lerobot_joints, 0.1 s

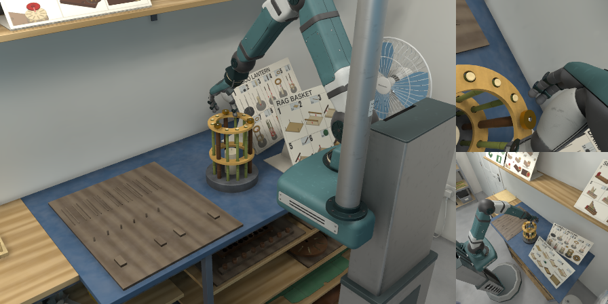R joints 5 28 110 5 -23, 627 -53 1094, 1 -24 -97, 98 22 -4, 71, tips 15 4 124, 22 90 125, 4 89 125. Torso joints 778. Base. Camera -541 906 1764, 67 -56 -48, -65 -76 -2
{"j1.pos": 5.5, "j2.pos": 28.3, "j3.pos": 109.6, "j4.pos": 5.2, "j5.pos": -22.9, "grip.pos": 74, "thumb_x.pos": 14.8, "thumb_y.pos": 3.9, "thumb_z.pos": 124.0, "index_x.pos": 21.6, "index_y.pos": 89.6, "index_z.pos": 125.1, "middle_x.pos": 3.9, "middle_y.pos": 89.5, "middle_z.pos": 125.3, "t1.pos": 777.8, "forward.pos": 0.0, "left.pos": 0.0, "turn_left.pos": 0.0}

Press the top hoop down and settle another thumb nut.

{"j1.pos": 4.8, "j2.pos": 28.2, "j3.pos": 109.9, "j4.pos": 4.9, "j5.pos": -33.4, "grip.pos": 74, "thumb_x.pos": 14.9, "thumb_y.pos": 3.4, "thumb_z.pos": 124.0, "index_x.pos": 21.5, "index_y.pos": 90.0, "index_z.pos": 125.0, "middle_x.pos": 3.9, "middle_y.pos": 89.8, "middle_z.pos": 125.3, "t1.pos": 777.8, "forward.pos": -0.1, "left.pos": 0.0, "turn_left.pos": 0.0}
